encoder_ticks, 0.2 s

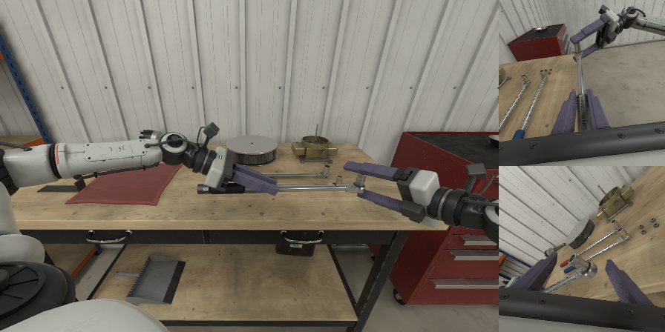R joints 64 -8 -30 47 -97 54 1, 661 191 141, 27 94 -22, 46 -33 -82, 100. L joints 63 99 -68 112 -35 34 -61, 492 340 132, 66 -62 -42, -68 -73 0, 21. Torso joints 320. Camera 136 66 419, 63 63 -45, 71 -71 0
2774,1951,1710,2588,942,2659,2057,100,2769,3179,1280,3324,1651,2440,1359,21,320

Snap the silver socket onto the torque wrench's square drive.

2716,1948,1736,2629,959,2608,2169,100,2773,3182,1276,3326,1664,2437,1348,0,321
